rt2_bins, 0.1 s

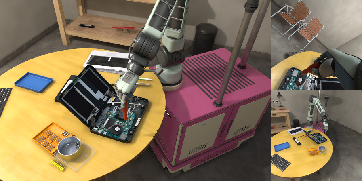R 695 303 942, 12 -1 -99, 86 49 10, 2, tips 14 33 104, 16 62 108, 5 33 54, -8 32 49, -18 32 45. Camera 917 862 1523, -32 -68 -66, -91 42 0

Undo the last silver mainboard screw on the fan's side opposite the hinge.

0 129 128 128 129 129 147 255 128 128 128 128 128 128 128 128 128 128 128 128 128 128 128
